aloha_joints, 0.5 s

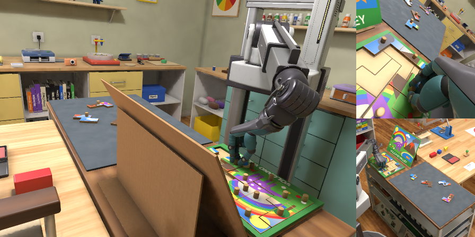R joints -27 78 158 -26 -101 134, 598 178 33, 4 3 -100, -28 -96 -4, 3, tips 16 40 121, 24 62 122, 6 53 121, -8 30 72, -17 31 64. Torso joints 645. Base. Camera 1194 398 360, -76 -56 -34, -62 78 9
[-0.469, 1.367, 0.158, -0.460, -1.771, 2.331, 0.03, 0.016, 0.040, 0.121, 0.024, 0.062, 0.122, 0.006, 0.053, 0.121, -0.008, 0.030, 0.072, -0.017, 0.031, 0.064, 0.645, 0.000, 0.000, 0.000]

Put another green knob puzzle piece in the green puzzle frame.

[-0.468, 1.365, 0.158, -0.460, -1.769, 2.331, 0.04, 0.016, 0.039, 0.122, 0.024, 0.063, 0.123, 0.006, 0.054, 0.121, -0.008, 0.030, 0.073, -0.016, 0.031, 0.065, 0.645, 0.000, 0.000, 0.000]
